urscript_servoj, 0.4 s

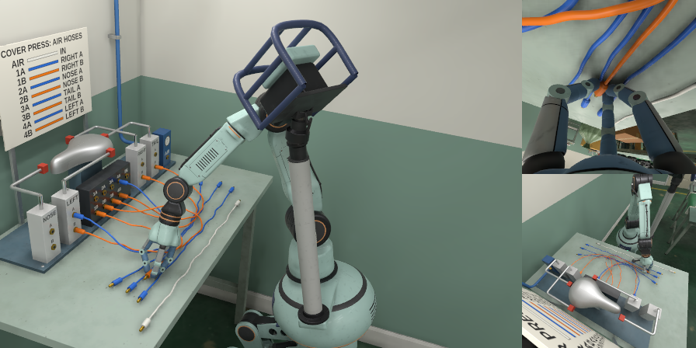R joints -30 4 122 21 29 -163, 347 276 15, 9 37 -92, -99 12 -5, 6, tips 0 -23 147, 2 1 146, -7 2 149. Torso joints 84. Base. Camera -205 1296 919, 23 -87 -44, -95 -30 10
servoj([-0.5234, 0.0703, 2.1347, 0.3701, 0.4984, -2.8442])
rq_move(243)
set_thumb([0.000, -0.023, 0.147])
set_index([0.002, 0.001, 0.146])
set_middle([-0.007, 0.002, 0.149])
set_torso([0.084])
set_base([0.000, 0.000, 0.0000])

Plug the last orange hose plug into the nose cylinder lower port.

servoj([-0.5251, 0.0646, 2.1299, 0.3564, 0.5106, -2.8286])
rq_move(192)
set_thumb([0.000, 0.006, 0.131])
set_index([-0.030, -0.017, 0.115])
set_middle([0.031, -0.018, 0.113])
